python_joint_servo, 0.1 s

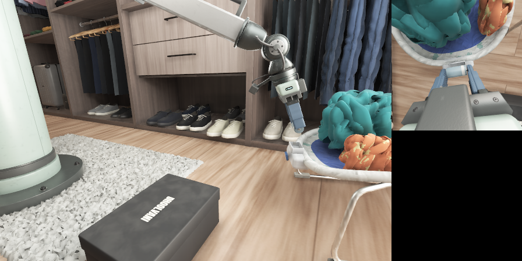R joints 26 63 298 298 -1 -43 2, 994 -456 297, 30 -16 -94, -46 -89 0, 49. Camera 576 -980 466, 20 94 -29, 97 -22 -5
arm.servo_j([0.448, 1.099, 0.298, 0.298, -0.016, -0.757, 0.036])
arm.gripper.move(0.049)

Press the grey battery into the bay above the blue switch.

arm.gripper.move(0.039)
